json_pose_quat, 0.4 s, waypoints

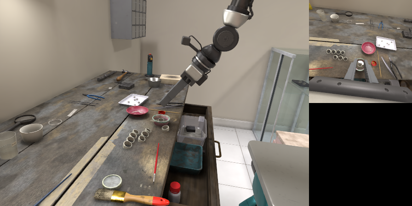R 596 -58 93, 61 -6 -79, -9 -100 1, 27. Camera 496 615 345, 19 -91 -36, -98 -22 4
{"arm": {"position": [0.596, -0.058, 0.093], "rotation": [0.018, 0.945, -0.039, 0.324], "gripper": 0.027}}

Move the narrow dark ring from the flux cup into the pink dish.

{"arm": {"position": [0.610, -0.063, 0.025], "rotation": [0.021, 0.923, -0.046, 0.381]}}
